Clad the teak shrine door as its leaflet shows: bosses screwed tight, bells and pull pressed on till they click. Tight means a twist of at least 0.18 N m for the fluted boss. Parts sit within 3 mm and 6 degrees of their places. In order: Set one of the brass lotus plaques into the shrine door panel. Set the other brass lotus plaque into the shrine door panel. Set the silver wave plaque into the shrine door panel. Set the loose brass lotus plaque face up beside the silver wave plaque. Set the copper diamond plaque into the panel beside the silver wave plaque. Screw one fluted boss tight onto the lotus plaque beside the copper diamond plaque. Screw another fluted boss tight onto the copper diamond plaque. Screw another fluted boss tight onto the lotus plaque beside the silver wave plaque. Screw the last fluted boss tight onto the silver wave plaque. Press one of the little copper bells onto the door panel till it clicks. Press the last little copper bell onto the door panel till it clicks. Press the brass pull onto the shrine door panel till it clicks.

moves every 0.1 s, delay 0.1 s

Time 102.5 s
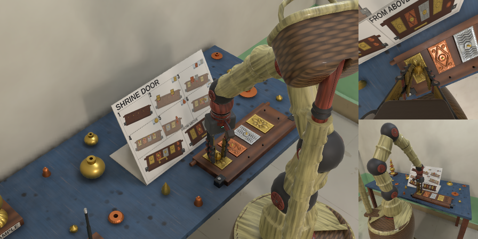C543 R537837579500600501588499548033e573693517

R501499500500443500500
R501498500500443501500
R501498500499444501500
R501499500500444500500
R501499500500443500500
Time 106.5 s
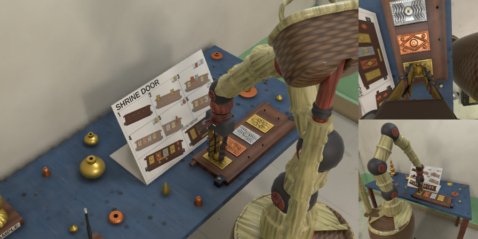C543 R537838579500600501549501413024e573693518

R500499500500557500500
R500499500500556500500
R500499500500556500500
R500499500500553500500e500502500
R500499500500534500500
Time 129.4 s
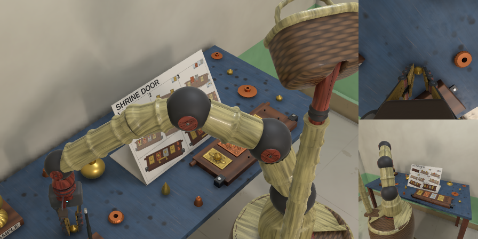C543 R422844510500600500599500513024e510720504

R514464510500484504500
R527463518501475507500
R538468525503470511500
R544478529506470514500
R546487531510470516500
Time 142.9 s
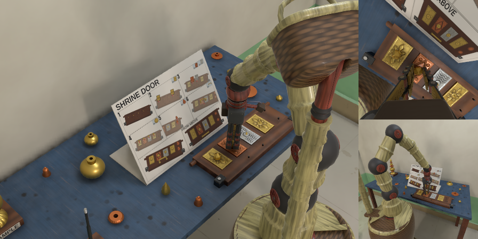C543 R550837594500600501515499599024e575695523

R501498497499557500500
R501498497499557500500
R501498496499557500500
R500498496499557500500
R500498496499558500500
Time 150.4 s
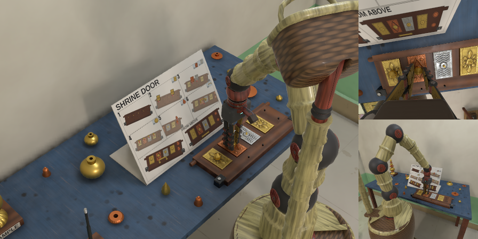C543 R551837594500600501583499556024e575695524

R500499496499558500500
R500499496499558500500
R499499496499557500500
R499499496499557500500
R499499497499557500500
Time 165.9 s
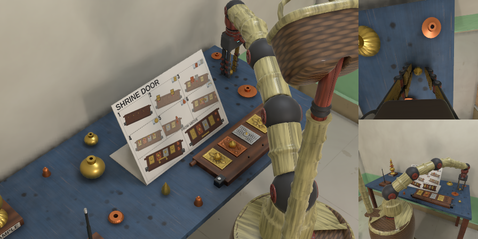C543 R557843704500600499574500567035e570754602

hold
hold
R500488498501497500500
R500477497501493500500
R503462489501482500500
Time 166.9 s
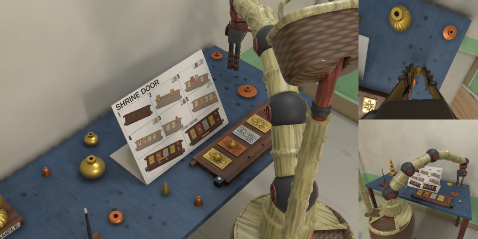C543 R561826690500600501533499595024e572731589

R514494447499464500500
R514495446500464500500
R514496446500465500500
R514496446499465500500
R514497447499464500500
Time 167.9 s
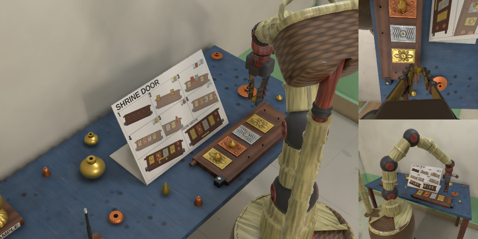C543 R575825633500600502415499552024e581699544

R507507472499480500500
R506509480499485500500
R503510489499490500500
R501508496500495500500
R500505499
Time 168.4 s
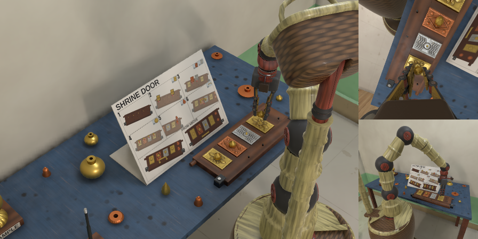C543 R578829622500600500403500526024e581698539

R500502499
R500500498
R501500498
hold
R500499499
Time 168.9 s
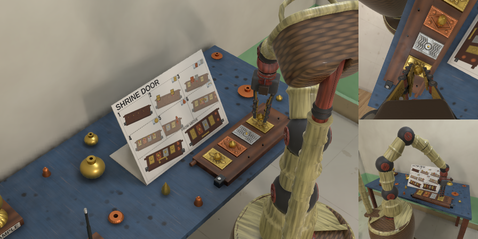C543 R578832622500600501403500525024e581699540

hold
hold
hold
R502501499
R502504499
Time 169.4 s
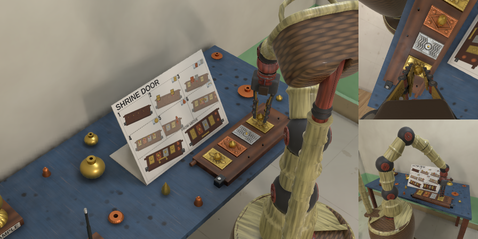C543 R578832622500600501403500525024e581699540

R502505499
R501504499
R501503498
R500503498
R500503499
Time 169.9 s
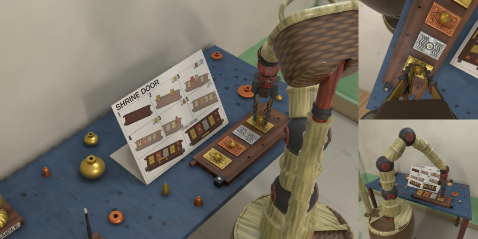C543 R579835622500600501403500525024e582700542

R500503499
hold
R500500499501504500500
R500499499501523500500
R500499499500543500500
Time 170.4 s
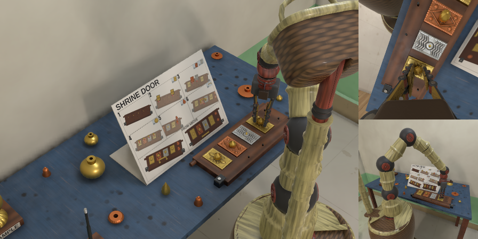C543 R578837622500600501405500530024e581700543

R500498499500553500500
R500498499500555500500
R500498499500556500500
R500498499500556500500
R500498499500556500500
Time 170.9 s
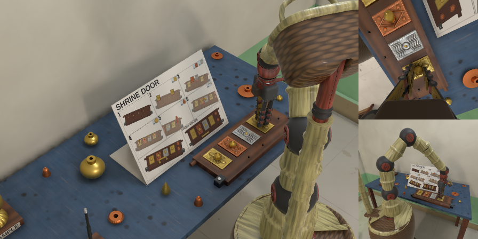C543 R579837622500600501471499596024e581700543

R500498498499556500500
R500498498499556500500
R500498498500556500500
R500498498500556500500
R500498499499556500500
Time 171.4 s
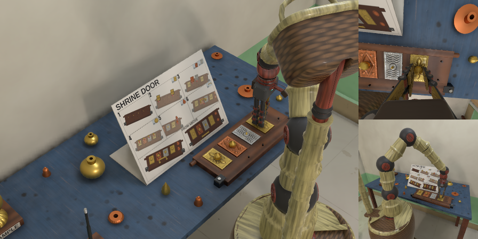C543 R579837622501600501566499575024e581700543

R500498499500556500500
R500498499500556500500
R499498499500556500500
R499498499500556500500
R499499499500556500500
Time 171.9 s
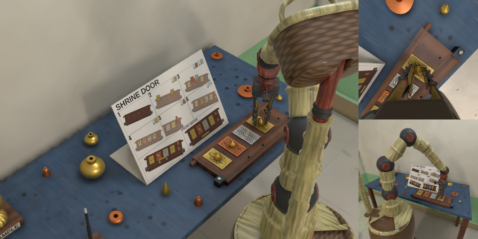C543 R579837622500600500599500484024e581701543

R499499499500556500500
R499499499500556500500
R499499499500556500500
R499499499500555500500
R500499499500555500500
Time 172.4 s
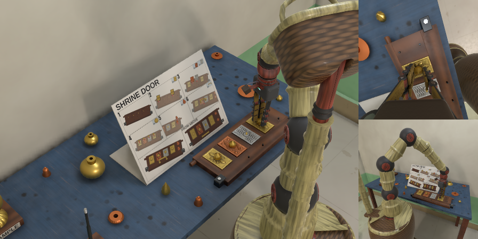C543 R579837622500600501538501408024e581700543

R500499499500556500500
R500499499499556500500
R500499499499556500500
R500499499500556500500
R500499499500556500500
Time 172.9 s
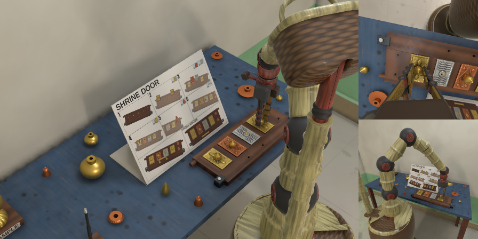C543 R578837622500600501442501419024e581700543

R500499499500552500500
R500499499500533500500
R500499499500513500500
hold
hold
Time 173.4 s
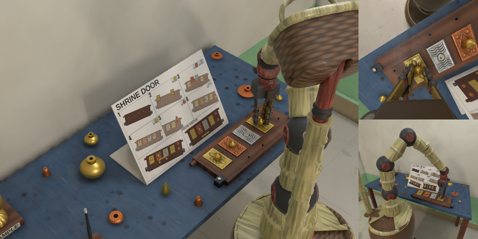C543 R578837622500600501406500466024e581700543

R500499499500500500510
R500499499500500500509
hold
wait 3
R500498499500496500500
R500498499500478500500
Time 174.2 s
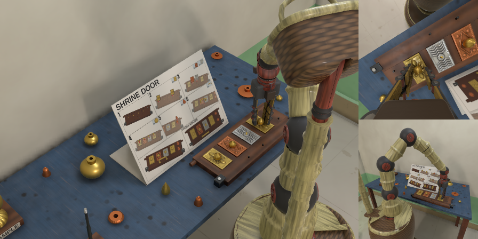C543 R578837622500600501406500466033e581701543

R500498499500459500500
R501498498500449500500
R501498498500447500500
R500498499500447501500
R500498499500447501500
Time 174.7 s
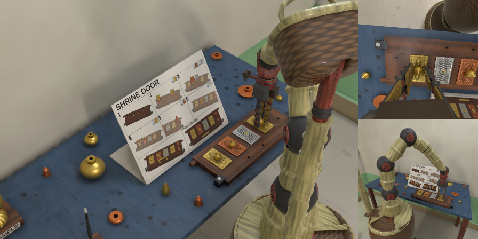C543 R578837622501600501449501414033e581700544

R500499499501446500500
R501499498501446500500
R500498498500447500500
R501498499500447500500
R500498499500446501500
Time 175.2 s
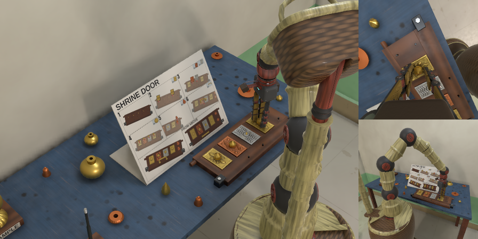C543 R578837622500600501551500414033e581700543

R500498499500447501500
R501498499500447500500
R501499499500447500500
R500499499500446500500
R500498499501446500500
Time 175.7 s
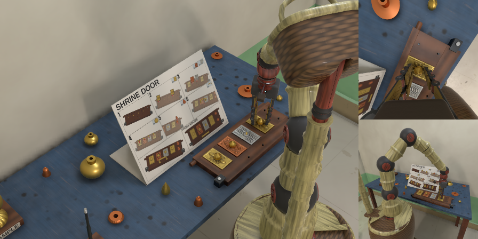C543 R578837622500600500599500483033e581701544

R500498499501447500500
R501498498500447501500
R501498499500447500500
R501498499500447500500
R500499499500446500500
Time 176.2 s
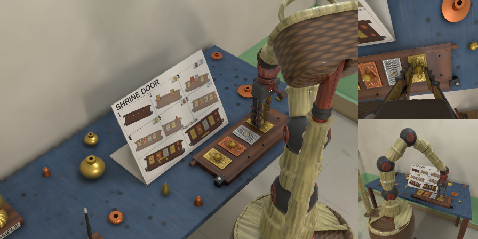C543 R579837622500600500569499572033e581701544

R500499499500446501500
R500498499501447501500
R500498499501447500500
R500498499501447500500
R500498499500447500500
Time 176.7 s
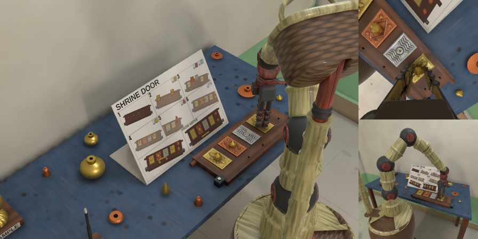C543 R578837622500600501479499598033e581700543

R501498499500447500500
R500499499500450500500
R500499498500468501500
R500498498500488500500
R501498499500498500500
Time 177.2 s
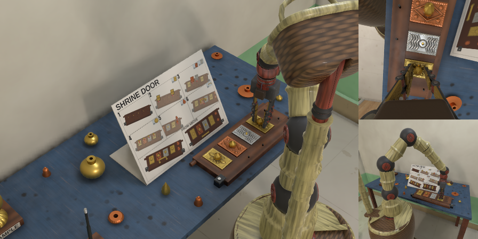C543 R578837622500600501413500549033e581701544

R500498499501500500481
hold
hold
hold
hold
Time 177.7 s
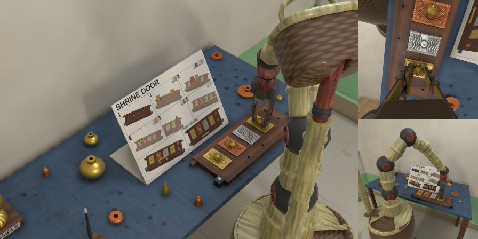C543 R578837622500600501412500548033e581700543

hold
hold
hold
hold
hold
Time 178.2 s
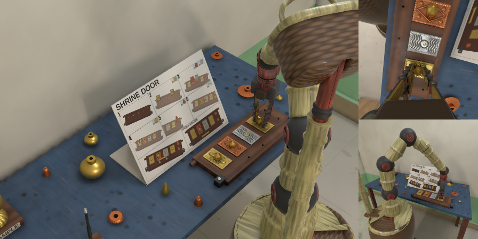C543 R578837622500600501412500548024e581700543

R500498499500504500500
R500498499500522500500
R500498499500541500500
R500498499500551500500
R500498499500553500500
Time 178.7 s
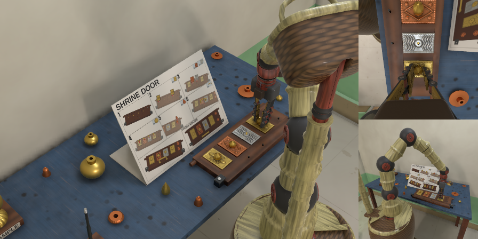C543 R578837622500600501430500572024e581700543

R500498499500553500500
R500498499500553500500
R500498499499553500500
R500498499499554500500
R500498498500554500500
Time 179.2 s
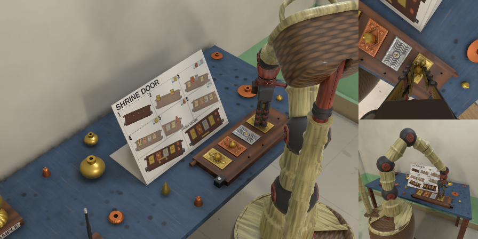C543 R579837622500600501519499598024e581700543

R500498498500553500500
R500498498500553500500
R500499498500554500500
R500499498500554500500
R499499499499553500500
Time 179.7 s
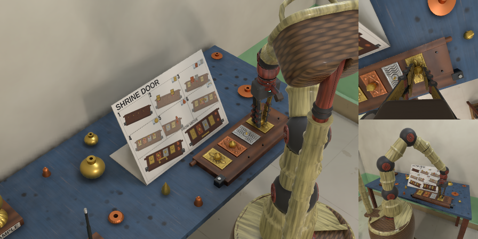C543 R579837622500600501592499539024e581700543

R499499499499553500500
R499499499500554500500
R499499499500554500500
R499499499500553500500
R499499499500553500500
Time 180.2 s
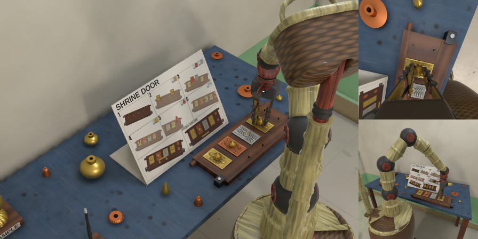C543 R579837622500600500584500446024e581701544

R499499499500554500500
R499499499500554500500
R499499499500553500500
R499499499500553500500
R499499499500553500500
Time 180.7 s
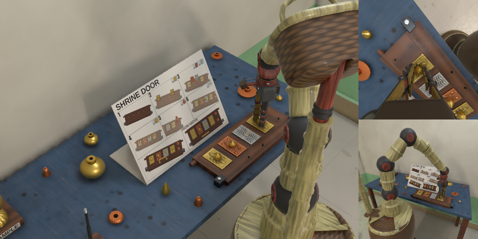C543 R579837622500600501494501400024e581700544

R499499499499553500500
R500499499499554500500
R500499499500554500500
R500499499500550500500
R500499499500532500500
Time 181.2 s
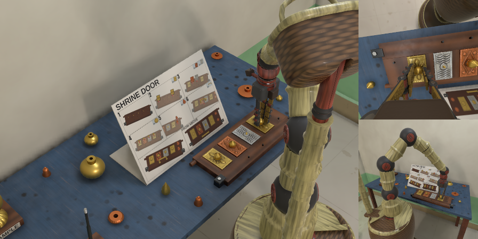C543 R578837622500600501419501441024e581700544

hold
hold
R500499499500500500500
R500499499500500500510
R500499499500500500509
hold
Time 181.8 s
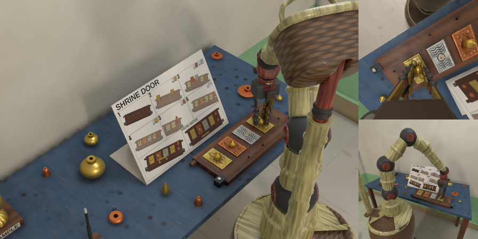C543 R578837622500600501406501466024e581700544

hold
hold
hold
R500498499500496500500
R500498499500479500500
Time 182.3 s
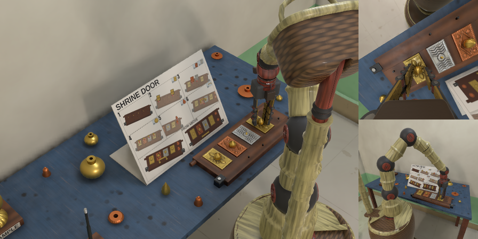C543 R578837622500600501406501465033e581700544

R500498499500459500500
R500499499500449500500
R500498499500447501500
R501498498500446501500
R501498498500446501500
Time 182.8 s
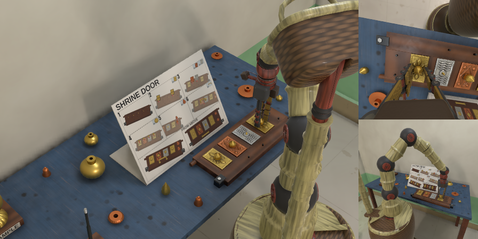C543 R578837622500600500467500406033e581701544

R500499498501447500500
R500499499501447500500
R500498499500446500500
R501498499500446500500
R501498499500447500500
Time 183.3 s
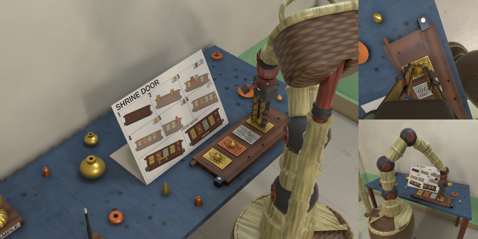C543 R578837622500600501551500414033e581701544

R501499498500447501500
R500498499500447501500
R500498499500447500500
R500498499501447500500
R500499499501446500500
